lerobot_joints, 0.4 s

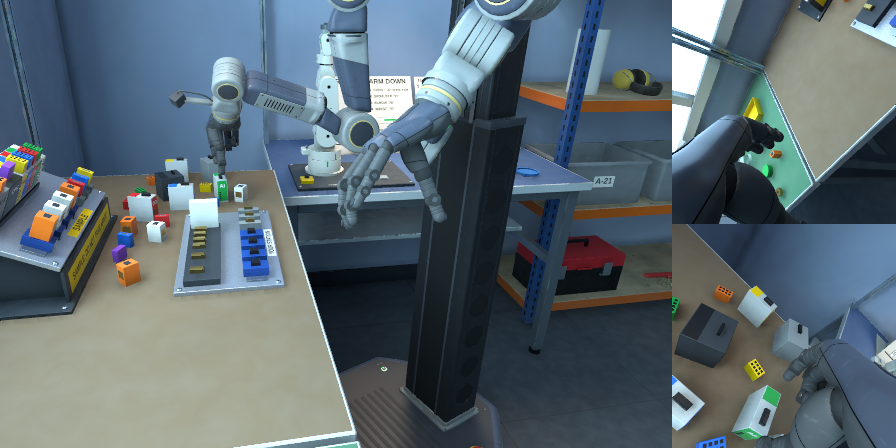R joints 32 -2 -19 110 -39 -104 76, 315 -383 888, 0 0 -100, -20 -98 0, 44, tips 15 6 124, 14 86 126, 6 44 74, -10 40 66, -21 39 60. L joints -81 30 116 142 0 -93 -77, 341 280 1003, 15 36 -92, -92 38 0, 96, tips 15 12 123, 21 -106 124, 4 -106 125, -13 -107 122, -28 -104 102. Torso joints 658. Base. Camera 727 716 1244, -52 -75 -40, -83 56 3
{"right_j1.pos": 32.5, "right_j2.pos": -1.5, "right_j3.pos": -18.5, "right_j4.pos": 110.5, "right_j5.pos": -38.9, "right_j6.pos": -103.8, "right_j7.pos": 76.4, "right_grip.pos": 46, "right_thumb_x.pos": 15.5, "right_thumb_y.pos": 6.2, "right_thumb_z.pos": 124.3, "right_index_x.pos": 14.4, "right_index_y.pos": 86.5, "right_index_z.pos": 125.5, "right_middle_x.pos": 6.4, "right_middle_y.pos": 43.6, "right_middle_z.pos": 74.3, "right_ring_x.pos": -9.8, "right_ring_y.pos": 40.4, "right_ring_z.pos": 66.1, "right_little_x.pos": -21.0, "right_little_y.pos": 38.8, "right_little_z.pos": 59.9, "left_j1.pos": -80.7, "left_j2.pos": 30.2, "left_j3.pos": 115.9, "left_j4.pos": 141.6, "left_j5.pos": 0.3, "left_j6.pos": -92.9, "left_j7.pos": -77.4, "left_grip.pos": 100, "left_thumb_x.pos": 15.0, "left_thumb_y.pos": 12.0, "left_thumb_z.pos": 123.1, "left_index_x.pos": 21.1, "left_index_y.pos": -105.7, "left_index_z.pos": 124.2, "left_middle_x.pos": 4.0, "left_middle_y.pos": -106.2, "left_middle_z.pos": 125.3, "left_ring_x.pos": -12.5, "left_ring_y.pos": -106.9, "left_ring_z.pos": 121.5, "left_little_x.pos": -28.1, "left_little_y.pos": -104.4, "left_little_z.pos": 102.2, "t1.pos": 658.1, "forward.pos": 0.0, "left.pos": 0.0, "turn_left.pos": 0.0}

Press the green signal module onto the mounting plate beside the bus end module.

{"right_j1.pos": 32.4, "right_j2.pos": -2.6, "right_j3.pos": -18.4, "right_j4.pos": 109.1, "right_j5.pos": -38.9, "right_j6.pos": -101.8, "right_j7.pos": 77.7, "right_grip.pos": 46, "right_thumb_x.pos": 15.4, "right_thumb_y.pos": 6.3, "right_thumb_z.pos": 124.3, "right_index_x.pos": 14.5, "right_index_y.pos": 86.7, "right_index_z.pos": 125.5, "right_middle_x.pos": 6.4, "right_middle_y.pos": 43.6, "right_middle_z.pos": 74.4, "right_ring_x.pos": -9.8, "right_ring_y.pos": 40.5, "right_ring_z.pos": 66.5, "right_little_x.pos": -20.8, "right_little_y.pos": 38.7, "right_little_z.pos": 59.9, "left_j1.pos": -80.7, "left_j2.pos": 30.2, "left_j3.pos": 115.9, "left_j4.pos": 141.6, "left_j5.pos": 0.3, "left_j6.pos": -93.0, "left_j7.pos": -77.4, "left_grip.pos": 100, "left_thumb_x.pos": 15.0, "left_thumb_y.pos": 12.0, "left_thumb_z.pos": 123.1, "left_index_x.pos": 21.1, "left_index_y.pos": -105.7, "left_index_z.pos": 124.2, "left_middle_x.pos": 4.0, "left_middle_y.pos": -106.2, "left_middle_z.pos": 125.3, "left_ring_x.pos": -12.5, "left_ring_y.pos": -106.9, "left_ring_z.pos": 121.5, "left_little_x.pos": -28.1, "left_little_y.pos": -104.4, "left_little_z.pos": 102.2, "t1.pos": 658.1, "forward.pos": 0.0, "left.pos": 0.0, "turn_left.pos": 0.0}
